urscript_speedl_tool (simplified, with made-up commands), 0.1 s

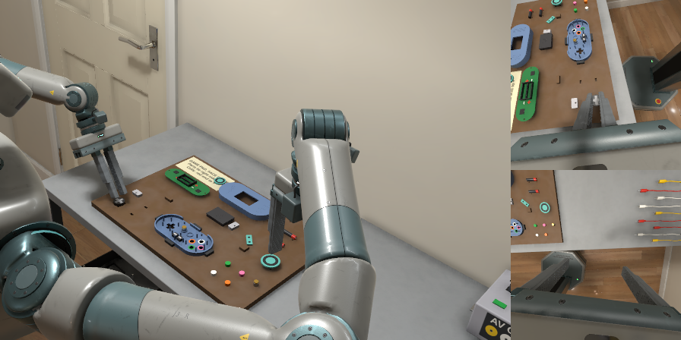R 119 667 747, 0 100 0, 59 0 -81, 128. L -298 895 1264, 38 85 -36, -68 0 -73, 15. Base. Camera 945, 3 54 84, 100 -6 0

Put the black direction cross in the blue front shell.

right: speedl(in_tool([0.000, 0.000, 0.000, 0.00, 0.00, 0.00]), a=5)
right: rq_move(0)
left: speedl(in_tool([-0.010, -0.009, 0.018, 0.00, 0.00, 0.00]), a=5)
left: rq_move(179)
set_base([0.000, 0.000, 0.00])
